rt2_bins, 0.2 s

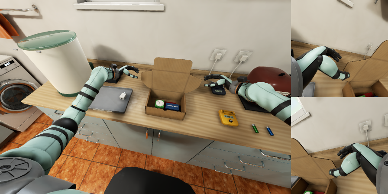R 621 -199 198, 12 91 -40, 99 -13 0, 49, tips 13 8 105, 18 70 106, 4 69 105. L 616 195 195, 14 -90 -41, -99 -15 0, 49, tips 13 -9 105, 17 -71 106, 4 -69 105. Base. Head 13 43. Camera 110 18 568, 66 16 -74, 22 -97 -2

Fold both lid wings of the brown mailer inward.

0 129 131 126 128 128 128 124 128 130 128 128 125 128 128 125 128 129 125 127 128 128 128 122 128 126 128 128 130 128 128 131 128 128 128 128 128 128
